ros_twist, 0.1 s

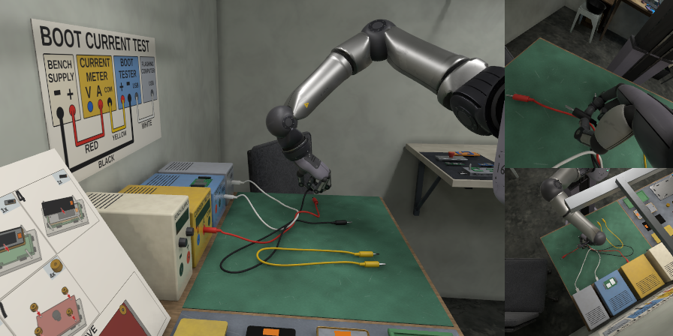R 341 -365 895, 5 -41 -91, -89 40 -22, 1, tips 15 29 90, 15 47 92, 6 38 53, -9 36 47. Base. Camera 557 522 1200, -8 -96 -26, -100 8 -1

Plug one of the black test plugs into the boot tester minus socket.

twist: {linear: {x: 0.100, y: 0.000, z: 0.018}, angular: {x: -0.07, y: -0.17, z: 1.14}}
gripper: {position: 0.001}
thumb: {thumb_x: 0.000, thumb_y: 0.000, thumb_z: 0.000}
index: {index_x: 0.000, index_y: 0.000, index_z: 0.000}
middle: {middle_x: 0.000, middle_y: 0.000, middle_z: 0.000}
ring: {ring_x: 0.000, ring_y: 0.000, ring_z: 0.000}
cmd_vel: {linear: {x: 0.000, y: 0.000}, angular: {z: 0.00}}
